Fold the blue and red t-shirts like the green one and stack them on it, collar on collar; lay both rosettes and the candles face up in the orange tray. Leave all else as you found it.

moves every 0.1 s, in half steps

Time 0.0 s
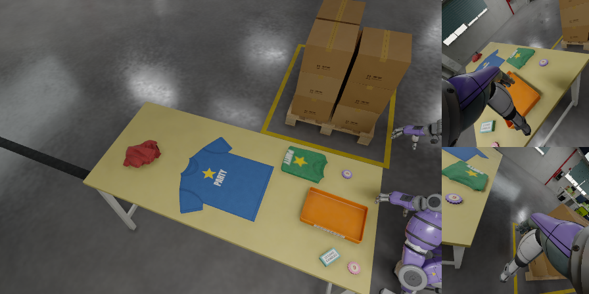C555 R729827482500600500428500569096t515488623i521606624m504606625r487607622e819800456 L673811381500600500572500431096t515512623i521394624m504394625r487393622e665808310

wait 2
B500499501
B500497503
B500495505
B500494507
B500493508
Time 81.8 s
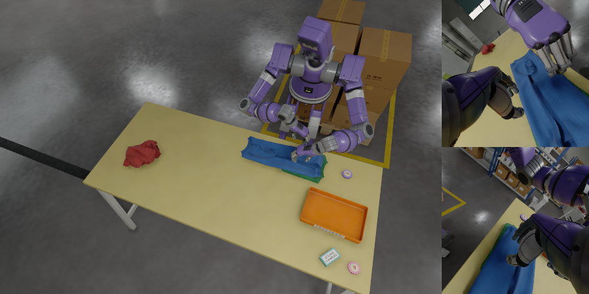C555 R589830495500600499593500464037t515521624i521572625m504573625r487573622e522816547 L587830462500600500593500464036t514479624i521428625m504428625r488427622e668807487

R414490531 L439488520
R418492531 L439492522
R418492531 L439492520
R416492531 L439492520
R416494531 L441492521
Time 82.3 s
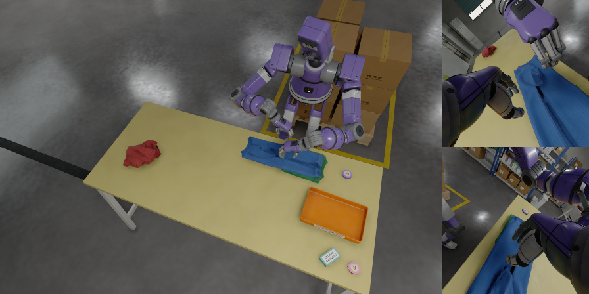C555 R567827504500600500593500464037t515521624i521572625m504573625r487573622e508812563 L571827467500600500593500464036t514479624i521428625m504428625r488427622e655806485

R414496531 L439494522
R416496531 L439496522
R416496531 L441496523
R418498531 L441496521
R430498526 L451500519
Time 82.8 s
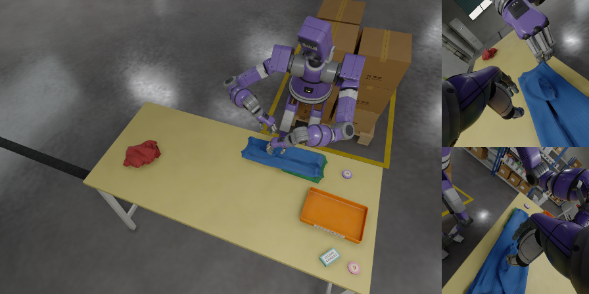C555 R545826512500600500593500464037t515521624i521572625m504573625r487573622e499804581 L556826473500600500593500464036t514479624i521428625m504428625r488427622e642804486

R451500517 L465500512
R475500509 L484500505
L494500502
hold
hold
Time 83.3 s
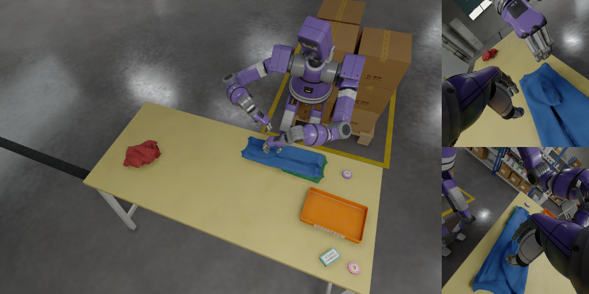C555 R541826514500600500593500464037t515521624i521572625m504573625r487573622e497802586 L552826474500600500593500464036t515479624i521428625m504428625r488427622e638804487

R494502504 L488502505i500499500m500499500r500499500
R488506507t500499500i500501500m500501500r500501500 L473504512t500501500i500498500
R481512511 L457510520m500499500r500499500
R479516513i500502500m500502500r500502500 L449516523t501502500i500498500m500498500r500498500
R477520515t500499500i500501500m500501500 L442520527
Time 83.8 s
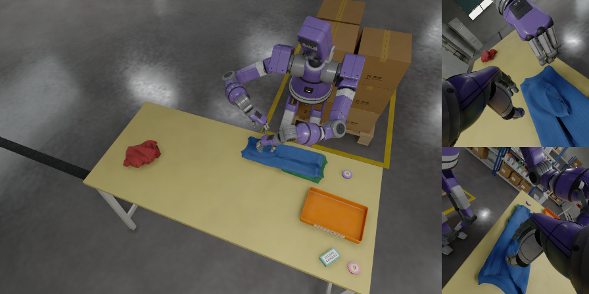C555 R537829516500600500593500464039t515520624i521574625m504574625r487575622e497800590 L543829479500600500593500464039t515480624i521426625m504426625r488425622e631803489

R479524515t500499500i500501500m500501500 L442524527e457492516
R479530515 L444530525t500501500e463486510
R481534513t500499500i500501500m500501500r500501500 L446534525i500499500m500499500e468480506
R483538511 L451538523e470478506
R487542509 L453540521e467478508
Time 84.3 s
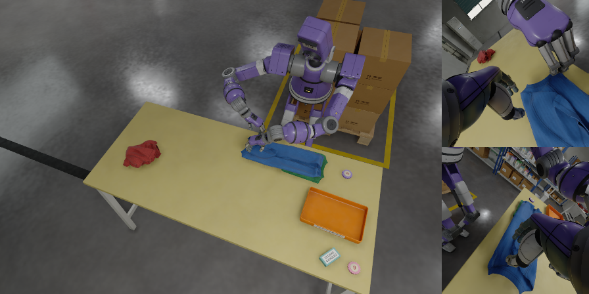C555 R532838520500600500593500464041t515519624i521575625m504575625r487576622e497799596 L529838485501600500593500464042t515481624i521425625m504424625r488425622e621799492

R492548508 L457546520e467484512
R494552506 L461552520e467488516
R494556504 L467556516e469490518
R496556504 L473556512e471494518
R498548504 L481548509e477498517
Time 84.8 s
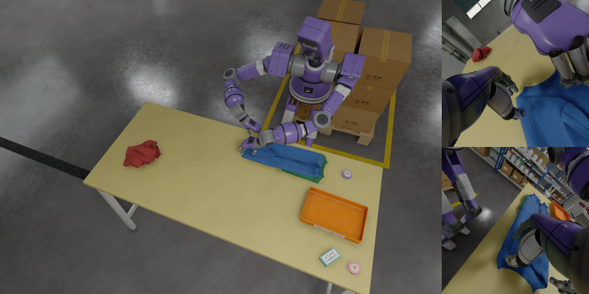C555 R530852521500600500593500464041t515519624i521575625m504575625r487576622e498803599 L520852490500600500593500464042t515481624i521425625m504424625r488425622e612796496

R500536502 L488536507e483498513
R500518500 L494518502
hold
hold
hold
R500504500 L500504500
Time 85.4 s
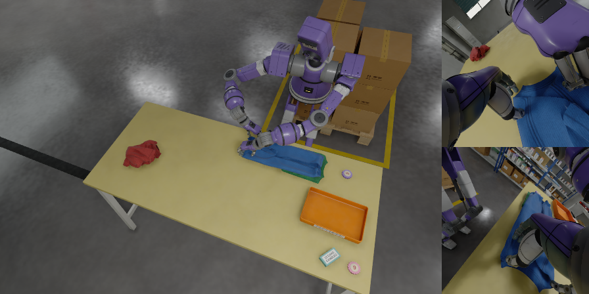C555 R530855521500600500593500464041t515519624i521575625m504575625r487576622e499804599 L519855490500600500593500464042t515481624i521425625m504424625r488425622e610795498

R500508500 L500508500
R500514500 L500514500
R500516500 L500516500
R500518500 L500518502
R500518500 L500518502
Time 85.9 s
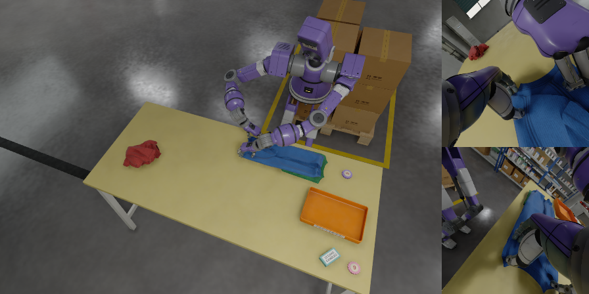C555 R530859521500600500593500464041t515519624i521575625m504575625r487576622e500806599 L519859490500600500593500464042t515481624i521425625m504424625r488425622e609797500

R500514500 L500516500
R500510500 L500510500
L500506500
Rt500502500i500498500m500498500r500498500 Lt500498500i500502500m500502500r500502500
R500506500t500506500i500497500r500494500 L502506498t501495500m500501500r500505500
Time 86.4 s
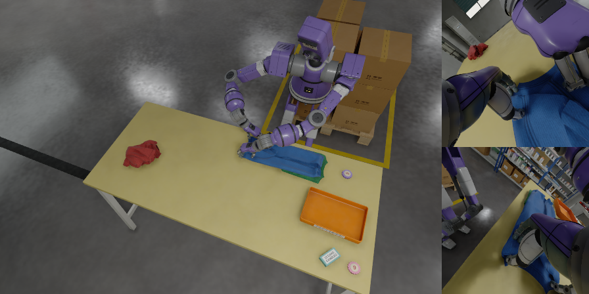C555 R530860521500600500593500464039t515520624i521574625m504574625r487575622e501807599 L519860490500600500593500464041t515482624i521425625m504426625r488426622e608798501

R502506500t501515498i500493499m500497499 Lt501486498i499506499m500503499
R502506498t502524494i500487498m500493499r500495500 L504506498t502475494i499512498m500506498r500504500
Rt502527491i500483496m500491498r500496500 Lt503469490i499516496m500509498
R500506500m500492498r500496500 L502504498t502476491i500514496m500509498r500504500
R500504500t501507498i499492498m500494499r500495500 L502500498t501489496i500508498m500507499r500505500
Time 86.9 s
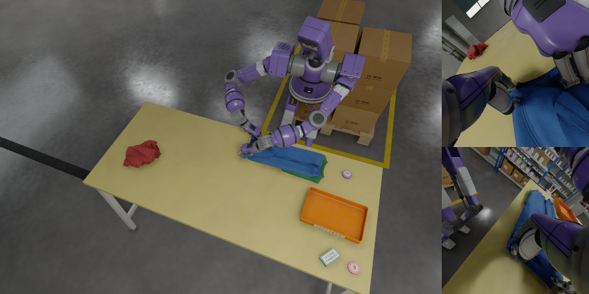C555 R531861521500600500593500464001t517546618i521561623m504564622r487566622e501807599 L519861490500600500593500464002t517454618i520439623m504435623r488432622e609798500

R502502500t500500502i499495500m500497501r500495500 Lt500496500i500506499m500505500r500506500
R502502500t500499502m500498501r500496500 L502500498t500498500r500505500
R502504500m500498501r500496500 L504502498t500499500i500506499m500503500r500504500
R502504498t500500501i500497500m500498501r500496500 Lt500499500r500503500
Rt500499501 L502502498t500499501i500505499m500502500r500503500
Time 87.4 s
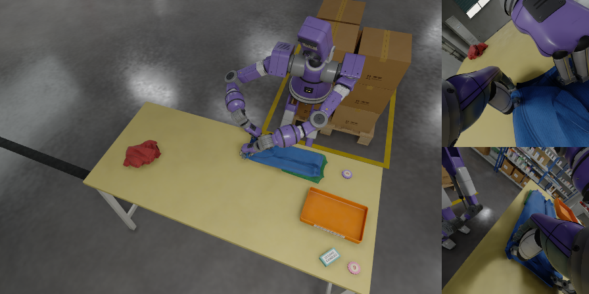C555 R532860520500600500593500464002t516542621i520558624m504560624r487560622e501807599 L520861490500600500593500464001t517455619i521440624m504439623r488439622e610798500

R502504500t500502500i500497500m500498500r500497500 L502502498t500496500i500506499m500503500
R502504500t501506498i500496499m500497500r500497500 L504502498t501490496i500510497m500505499
R502504498t501508497i500495498 L504502498t501486494i500513496m500507498r500502500
R502504498t502513495i500492497m500496499r500498500 Lt501485493i499514495r500502500
R502504500t502516493i500490496m500495498 L502502498t501483492i499515495m501506498r500502500
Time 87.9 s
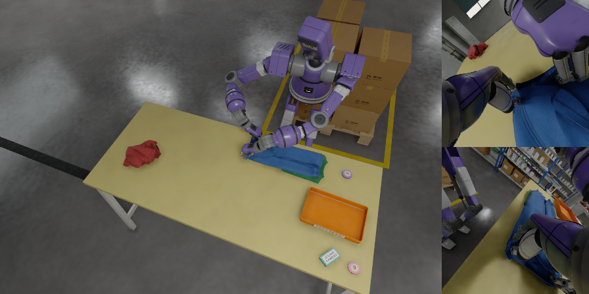C555 R532860520500600500593500464000t516543621i521557624m504557624r487556622e501808598 L521861489500600500593500464000t517455620i521440625m504442624r488443622e611799499

R502504500t503520490i499487495m501494497 Lt501482491i499516494m501507498r500502500
R504504500t503521490i499486495m501494498r500499500 L504502498t502481491i499517494
R504504498 Lm500507497r500502500
Rt503522489i500485494m500494498r500499500 Lt502480490i499518493m500507497
R502504500t503523489r500498500 L502504498i500519493m500508497r500502500
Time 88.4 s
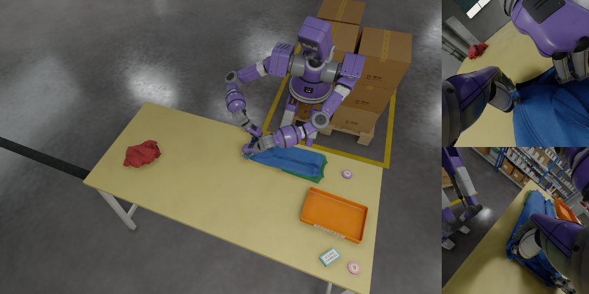C555 R533860520500600500593500464000t516544621i522556624m504556624r487555622e501808598 L521861489500600500593500464000t517454621i520440625m504443624r488445622e612799498

Ri499484494m500494498
Lt502479489
Rm500493498 Li498519492m501507497r500501500
Rt503524488i497484493m500493497r500499500 Lt501478489
hold
Rm501493497r500499500
